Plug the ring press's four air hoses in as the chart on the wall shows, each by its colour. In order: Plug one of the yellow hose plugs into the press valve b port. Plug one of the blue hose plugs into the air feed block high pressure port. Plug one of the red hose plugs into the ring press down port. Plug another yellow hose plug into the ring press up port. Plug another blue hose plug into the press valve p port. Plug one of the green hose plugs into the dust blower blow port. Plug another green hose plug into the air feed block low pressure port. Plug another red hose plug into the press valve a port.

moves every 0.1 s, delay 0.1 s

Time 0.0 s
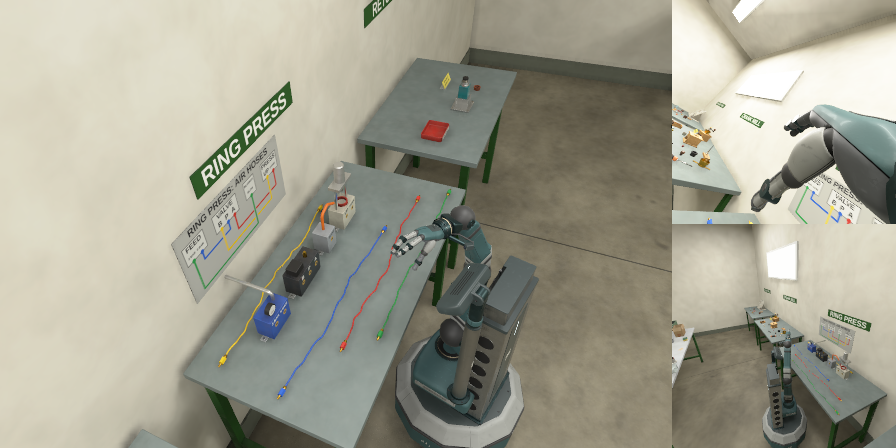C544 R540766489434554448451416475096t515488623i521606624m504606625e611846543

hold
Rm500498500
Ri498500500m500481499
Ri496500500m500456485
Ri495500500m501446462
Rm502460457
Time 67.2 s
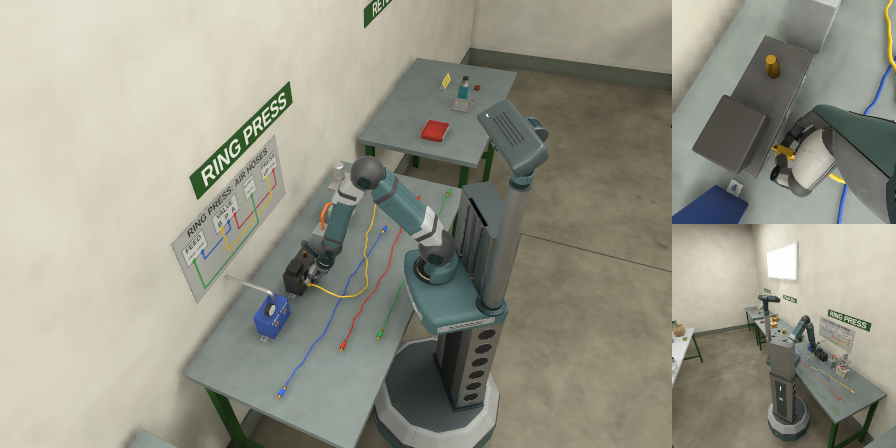C544 R455852539436566461530569566005t516532607i518560609m506545563e514717530

Rt501492499i499509499m500499506
R504500498500500500500t501498499i499505499m500500506
R508500495m500500506
R511500494t501502500i500499500m500499505
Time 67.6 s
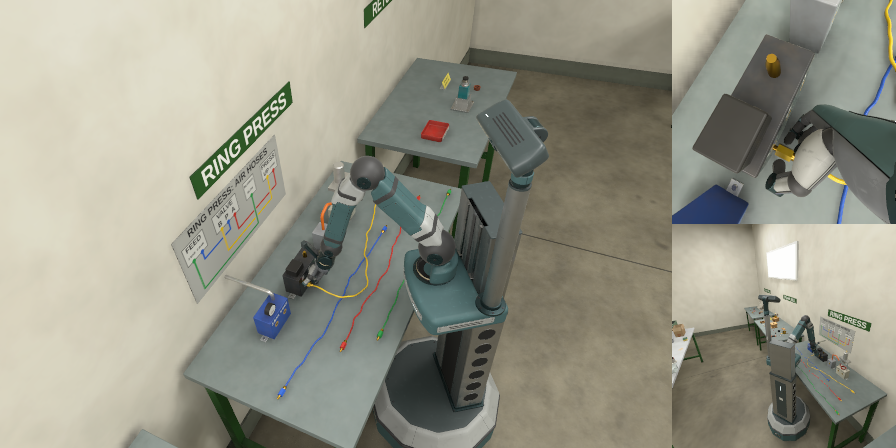C544 R456853539436566461530569566017t516524606i517568608m506544568e514717530

R510500494499501500500m500499504
R507500496
Rt500501500
Rm500500501
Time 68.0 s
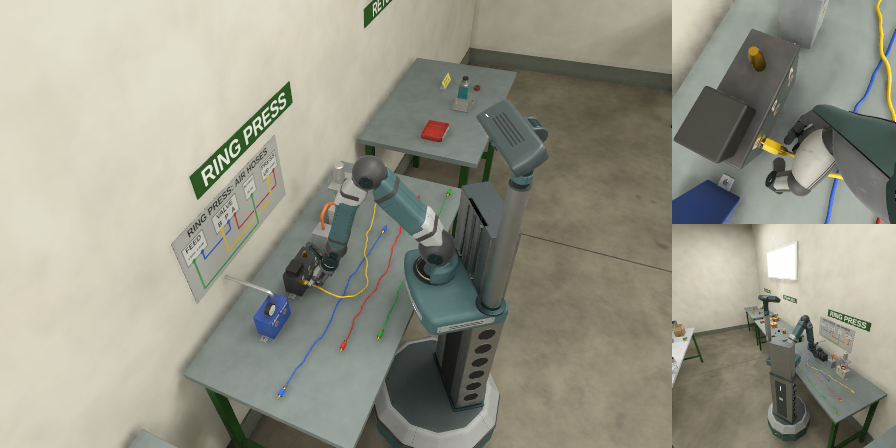C544 R460853537436566461531569565014t517526606i517567608m506544573e515716529

Rt501504500i501495500
Rt501504500
Rt500504500i500495500
Ri500495500
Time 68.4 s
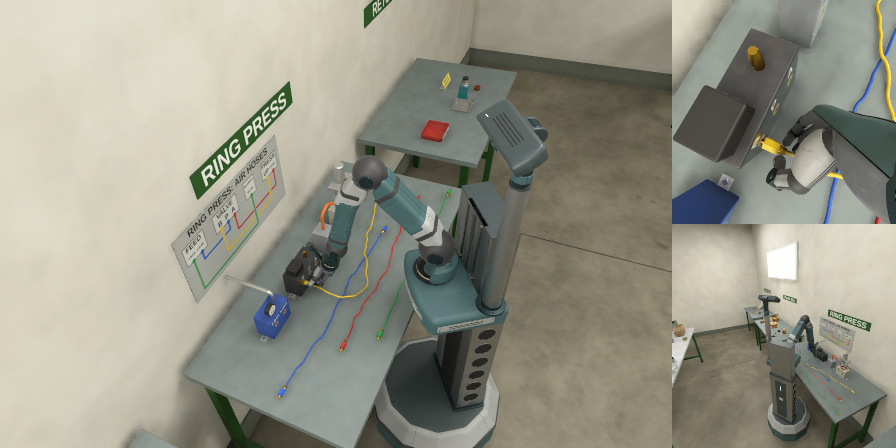C544 R460853536436566461531569565008t518530607i518563608m506543574e515716529

Rt500502500i501495500
Rt500502500i501495500
Rt500503500i500495500
Rt500503500i500495500
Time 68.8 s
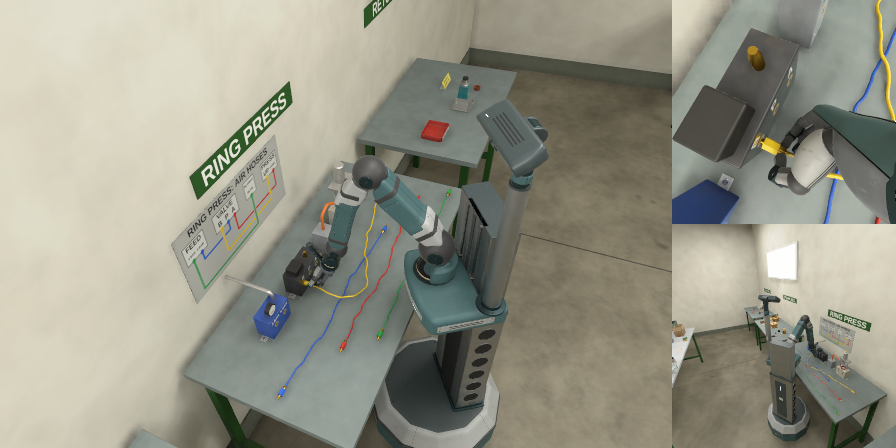C544 R460853536436566461531569565003t518533607i519558608m506543574e515716529

Rt501504497i501495497
Rt502515491i503486490m500500497
Rt503523484i505479483
Rt503524483i505478482m500500497
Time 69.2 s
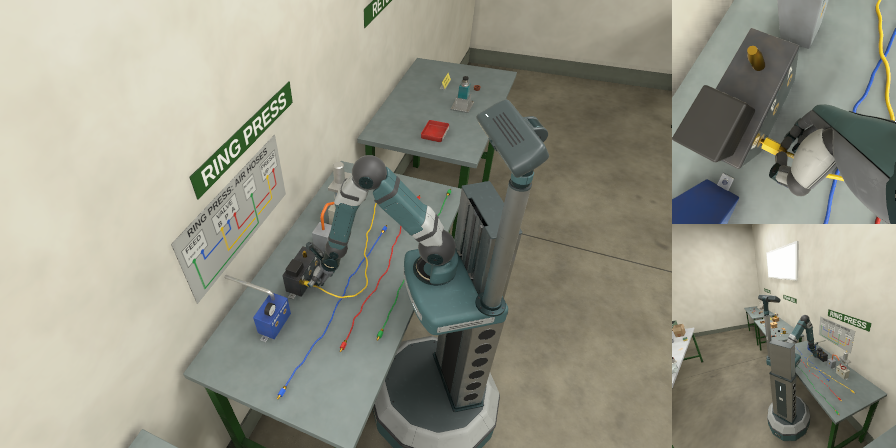C544 R460853536436566461531569565000t518535605i519556607m506544572e515716529

Rt503526483i505476481m500500497
Rm500500497
Ri506475480m500500497
Rt504526481i506474479m500500497
